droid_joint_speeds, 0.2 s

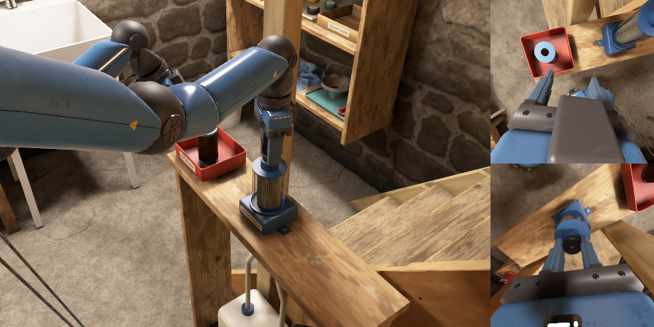R joints -30 48 43 0 -90 38, 610 88 185, 0 0 -100, 15 99 0, 33. L joints 16 -2 117 12 -92 -26, 486 282 190, 41 -10 -91, -23 -97 0, 70. Torso joints 845. Base. Camera 238 -594 781, 32 71 -63, 91 -42 0

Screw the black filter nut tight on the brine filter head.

[-0.01, 0.05, -0.09, -0.03, 0.02, 2.10, 1.00, 0.00, 0.00, -0.01, 0.00, 0.00, 0.00, 0.26, 0.000, 0.000, 0.000, 0.00]
